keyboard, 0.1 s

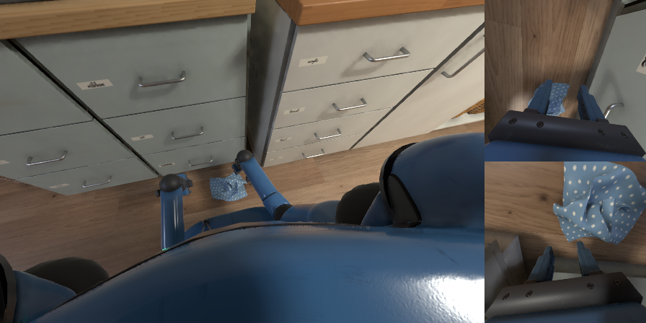R -15 868 413, -11 98 18, -84 0 -55, 44. L -279 777 281, -7 95 30, -22 -31 92, 50. Base. Camera 980, 0 88 48, 100 0 0

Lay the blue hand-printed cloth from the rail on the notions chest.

R> a5 f10 w2 k1 e3
